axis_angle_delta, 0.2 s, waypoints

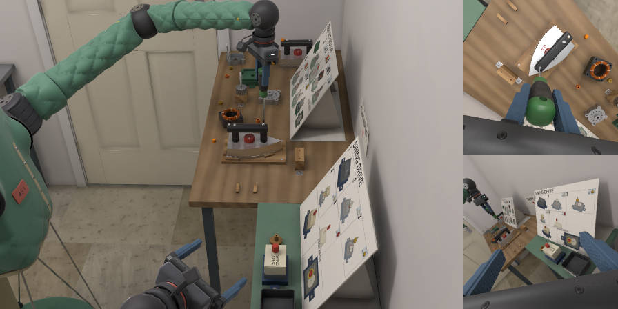R 709 -487 318, 61 76 -22, 71 -65 -27, 110. L 854 296 289, -5 -2 -100, -39 92 0, 31. Base. Camera 757 -1247 1151, -1 80 -60, 100 -3 -5

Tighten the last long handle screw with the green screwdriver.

right position: 0.0 0.0 0.0
left position: 0.0 -0.1 0.0; rotation: 0.00 0.01 1.00 12.0; gripper: 2.2
base: 0.0 0.0 0.0
